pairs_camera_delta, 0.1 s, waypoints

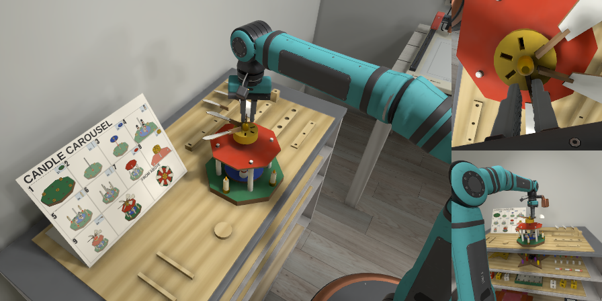R 62 -95 974, -1 74 67, -100 -4 3, 14. Base. Camera 834, 0 -72 -70

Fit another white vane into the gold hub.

position x=-10 y=-42 z=+1 rotation rx=+0.0 ry=-4.3 rz=-4.2 | base forward=-1 left=-1 turn_left=+0.0
